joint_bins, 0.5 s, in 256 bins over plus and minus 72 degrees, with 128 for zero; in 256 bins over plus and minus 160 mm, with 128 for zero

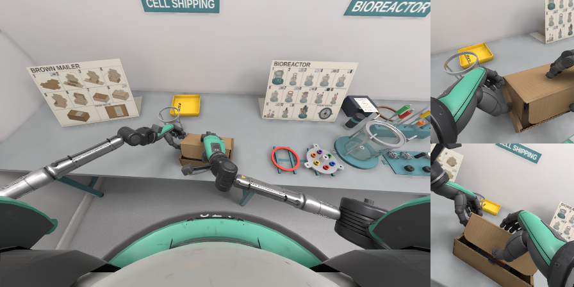R joints 21 29 -70 116 -28 -63 87, 393 47 129, 37 32 -87, 92 0 39, 56, tips 15 11 124, 21 82 125, 4 82 125, -13 82 122, -28 84 109. L joints 27 57 -54 100 67 -27 32, 457 152 87, -8 -54 -84, -99 14 0, 46, tips 17 -16 125, 21 -77 125, 4 -77 126, -12 -77 121, -27 -79 109. Torso joints 359. Base. Head 0 54. Camera 83 0 625, 56 0 -83, 0 -100 0

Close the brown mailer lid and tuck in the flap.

128 128 127 125 123 131 132 146 128 128 129 128 128 128 128 128 128 128 128 128 128 128 128 128 128 128 128 128 128 128 114 127 128 127 128 128 128 128 128 128 128 128 128 128 128 128 128 128 128 128 128 128
